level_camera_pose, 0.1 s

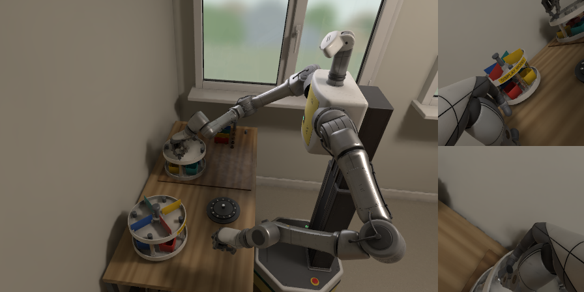R -188 949 1205, 1 100 0, -99 1 12, 5, tips 16 36 134, 17 66 136, 7 48 68, -11 46 60. L 36 980 669, -19 98 8, 90 21 -38, 12, tips 16 -31 122, 18 -72 124, 7 -47 80, -11 -43 71. Base. Camera 1129, 1 59 80, 100 -2 0
R453737551501600500401501512005t500500500i500500500m500500500r500500500 L509745417481598508590521462012t500500500i500500500m500500500r500500500 B500500500

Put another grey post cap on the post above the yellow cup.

R453738552500600500401500512000t501511497i501490496r500499501 L509745417480598508590521462012t500501500m500499500
